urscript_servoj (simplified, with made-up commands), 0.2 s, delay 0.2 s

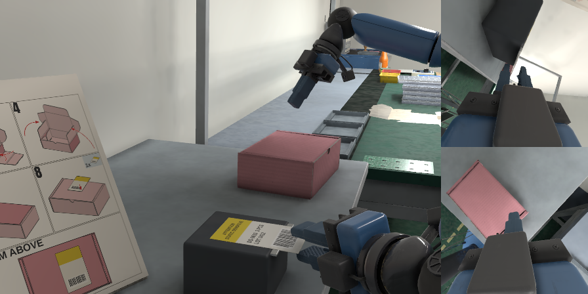R joints 1 4 100 31 -83 -56, 534 -113 150, 33 50 -80, 83 -55 0, 0. L joints 81 19 42 65 -107 -26, 319 489 82, 78 -59 -21, 28 3 96, 22. Torso joints 806. Base. Camera 158 1086 358, 41 -87 -25, -90 -43 2
right: servoj([0.0245, 0.0685, 1.7405, 0.5391, -1.4480, -0.9774])
right: rq_move(255)
left: servoj([1.4137, 0.3251, 0.7290, 1.1331, -1.8685, -0.4463])
left: rq_move(196)
set_torso([0.806])
set_base([0.000, 0.000, 0.0000])

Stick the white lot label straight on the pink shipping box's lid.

right: rq_move(251)
left: servoj([1.3812, 0.2982, 0.7651, 1.1560, -1.8450, -0.4249])
